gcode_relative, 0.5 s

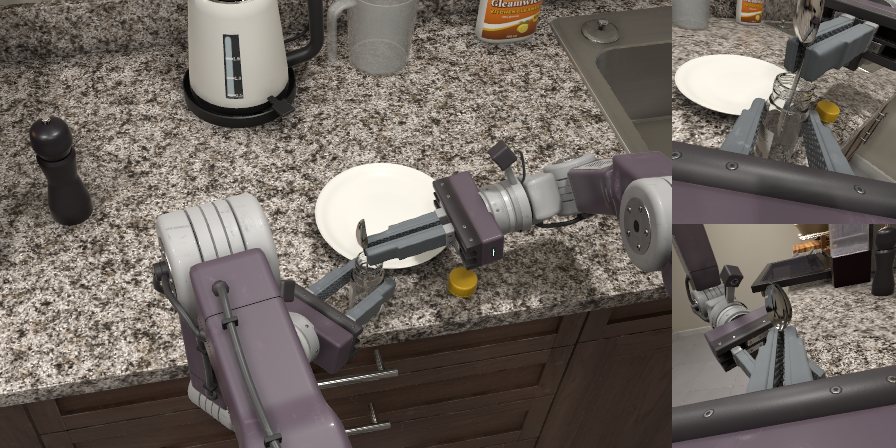R 527 42 121, -9 98 -16, 100 9 2, 5. L 531 44 57, 62 -74 -24, -77 -64 0, 42. Camera -134 248 946, 64 -15 -75, -21 -98 2

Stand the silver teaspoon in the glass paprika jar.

T1 G91 G1 X0.0 Y0.0 Z0.0 A0.0 B0.0 C0.0 S40.1
T2 G91 G1 X0.0 Y0.0 Z0.0 A0.0 B0.0 C0.0 S30.0
